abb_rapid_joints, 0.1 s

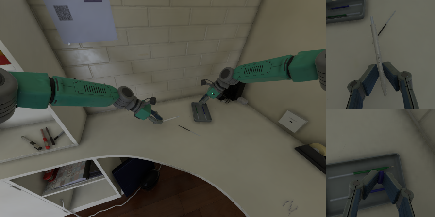R joints 107 39 40 68 -32 -41 124, 676 -368 58, 29 39 -87, 80 -60 0, 10. L joints 100 4 51 70 -9 -35 98, 564 -93 63, -8 -72 -69, -99 11 0, 9. Torso joints 203. Base. Camera 129 -20 498, 76 -15 -63, -20 -98 0
T_ROB_R: MoveAbsJ [107.4,38.9,39.7,67.9,-32.1,-40.9,124.2], vmax, fine, tool0;
T_ROB_R: g_MoveTo 9.5;
T_ROB_L: MoveAbsJ [99.7,4.2,51.3,69.6,-8.6,-34.7,97.8], vmax, fine, tool0;
T_ROB_L: g_MoveTo 9.3;
Set_torso [203.3];
Set_base [0.0,0.0,0.0];

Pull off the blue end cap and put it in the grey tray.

T_ROB_R: MoveAbsJ [106.6,39.0,39.6,68.2,-32.1,-39.9,123.7], vmax, fine, tool0;
T_ROB_R: g_MoveTo 0.0;
T_ROB_L: MoveAbsJ [99.7,4.1,51.3,69.6,-8.6,-34.7,97.8], vmax, fine, tool0;
T_ROB_L: g_MoveTo 0.3;
Set_base [0.0,-0.1,0.0];
